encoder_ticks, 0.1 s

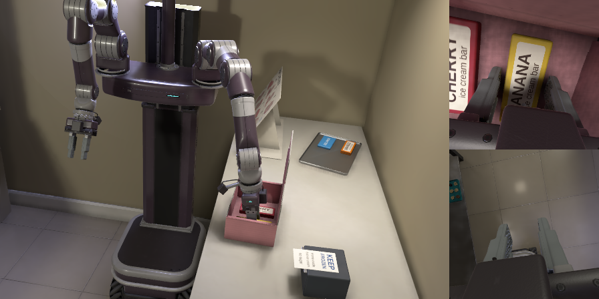R joints 2 30 37 122 0 -39 0, 403 -200 904, 49 -1 -87, -3 -100 0, 35. L joints 22 73 9 61 -17 33 78, 533 419 821, 2 18 -98, 100 -6 1, 56. Torso joints 780. Base. Camera 1683 392 1667, -88 -7 -46, -11 99 8
2073,2385,2472,3435,2043,1610,2044,35,2300,2876,2156,2737,1860,2428,2934,56,780,0,0,2048

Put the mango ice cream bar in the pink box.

2074,2385,2472,3435,2042,1609,2044,35,2299,2842,2161,2763,1861,2431,2934,56,780,0,0,2048
